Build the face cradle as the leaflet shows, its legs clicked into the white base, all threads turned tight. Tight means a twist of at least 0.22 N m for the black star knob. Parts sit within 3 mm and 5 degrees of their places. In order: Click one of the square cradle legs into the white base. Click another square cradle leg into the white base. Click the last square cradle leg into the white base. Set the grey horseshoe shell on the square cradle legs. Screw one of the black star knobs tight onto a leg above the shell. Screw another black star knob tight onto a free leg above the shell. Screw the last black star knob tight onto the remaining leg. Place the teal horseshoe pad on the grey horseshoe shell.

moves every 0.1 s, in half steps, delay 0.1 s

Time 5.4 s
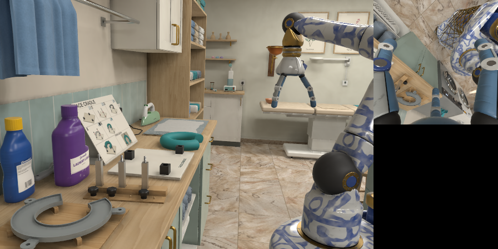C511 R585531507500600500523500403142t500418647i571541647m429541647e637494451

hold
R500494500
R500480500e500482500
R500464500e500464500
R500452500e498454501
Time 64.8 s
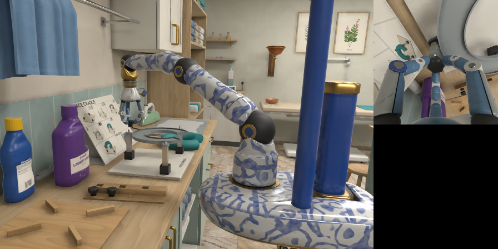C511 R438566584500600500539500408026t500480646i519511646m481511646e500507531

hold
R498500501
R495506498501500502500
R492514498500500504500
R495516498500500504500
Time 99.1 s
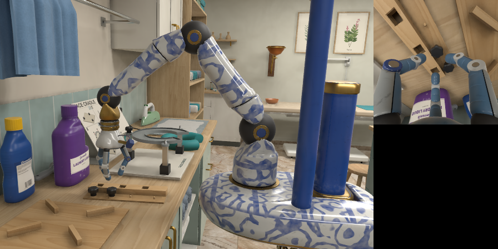C511 R439591491500600500409500458041t500471647i525514647m475514647e506481484

hold
R500500500500500500500
hold
R500508500
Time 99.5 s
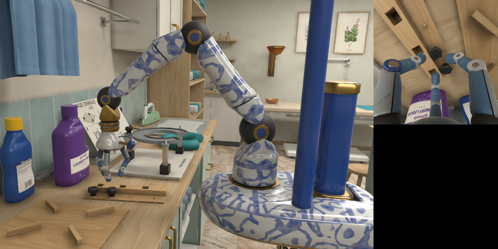C511 R440592489500600500411500454041t500471647i525514647m475514647e506481484

R499516498500502500500
R499528494500506500500
R498538492500506500500
R499540494
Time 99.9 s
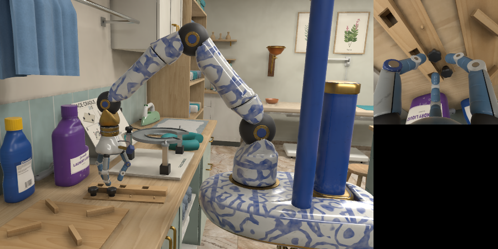C511 R440597489500600500410500456041t500471647i525514647m475514647e504483484

R498534496t500504500i497498500m503499500
R500526500t500506500i495497500m505498500
R500520500t500506500i495497500e492508493
R500512500t500500499i495497500m505497500
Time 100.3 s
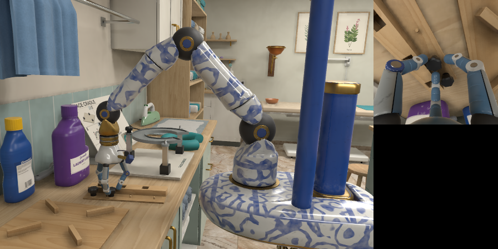C511 R439604488500600500410500456034t500475647i521513647m478513647e500486483

Rt500504498i496498498m504497498
Rt500509496i491494495m510494495
Rt500515495i485491492m515490492
Rt500513495i488493493m513491493
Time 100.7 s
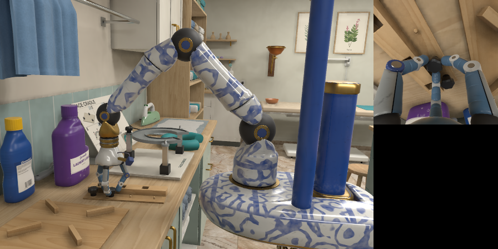C511 R439605488500600500410500456029t500476646i517510646m480512646e499486482

R500496500i489494494m512491494
R500486500i490494495
R500472500
R501450502
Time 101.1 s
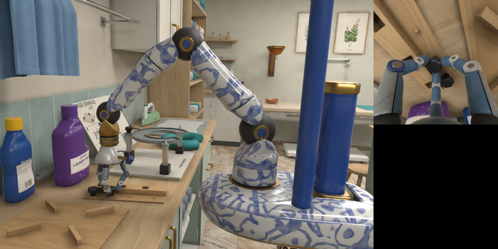C511 R439603488500600500410500456027t500477646i516510645m481513646e500486482

R504432507
R511422519500496500500t500513495i490492494m512489493
R519424538500490500500t500514494i488491493m514488492
R528430560499482498500t500516493i486490492m516487491
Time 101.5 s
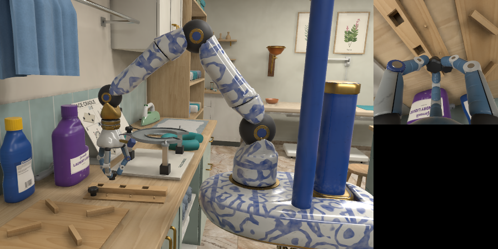C511 R441588491499600500411500454027t500477646i516510645m481512646e507480483

R535436576499478498500t500517493i485490492m517487490
R540440585502476499500
R541442587502476499500m517486490
R542446589501476497500
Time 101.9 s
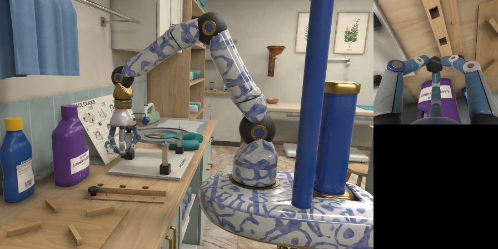C511 R447576505499600500418499442027t500477646i516510645m481512646e517474489

R541452591501474497500
R543462595502474499500
R546470596500474500500
R547482597499476498500
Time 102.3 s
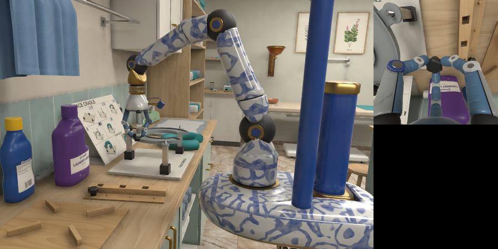C511 R457565527499600500432500426027t500477646i516510645m481512646e525471494

R546490600501476497500
R547498602502476499500
R547502602502474499500
R546502600502474499500
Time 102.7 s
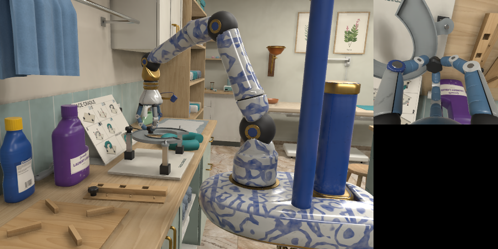C511 R467564548500600499447499415027t500477646i516510645m481512646e527471500

R546502600502476499500t500517492i486490492m516485490
R548504599500476500500
R549502601500476500500
R547502602503476501500
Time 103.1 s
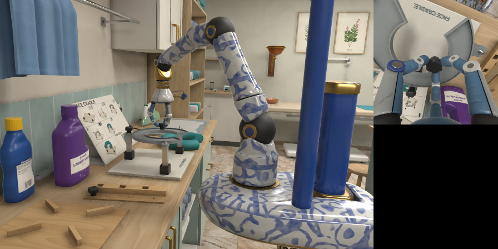C511 R477564569500600499464499407027t500477646i516510645m480511646e526474510

R546502600503476501500
R546502600502476499500i487489492
R546504600502476499500
R544504592503476501500
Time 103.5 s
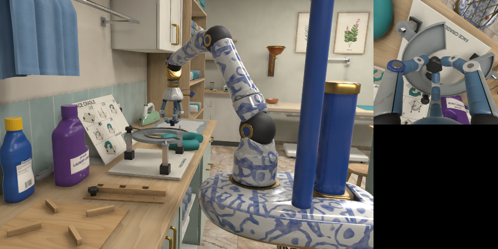C511 R486565591500600499481499402027t500477646i516509645m480511646e526480522

R540502581501480502500
R528500560502486499500
R517500539502492499500
R507500517t500515494i491491495m513487492
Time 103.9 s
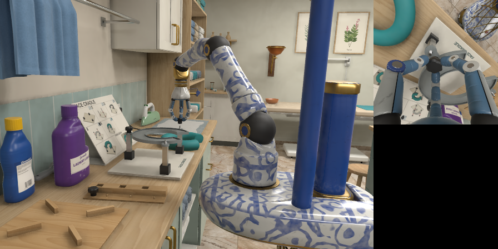C511 R494565607500600499494499400027t500477646i516509645m480511646e527487533

Rt500513495i494493497m510489494
hold
Rt500514494
Ri493493496m510488494
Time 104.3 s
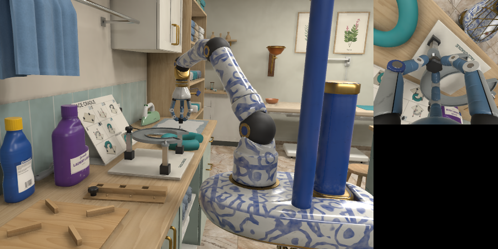C511 R494565608500600500495500400027t500477647i517509646m480511646e527488535

R498504501504500503500
R498510501506500503500
R498512501506500503500
R498514501506500503500
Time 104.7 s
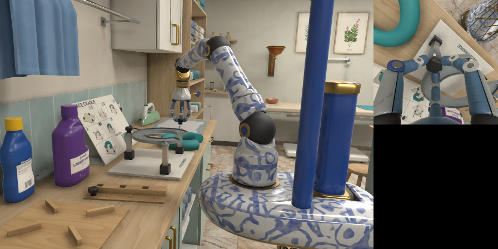C511 R494567608499600503495503400027t500477647i517509646m480511646e528487534

R498514501
R498514501
R499514503499500498500e489508504
R501512502496500497500
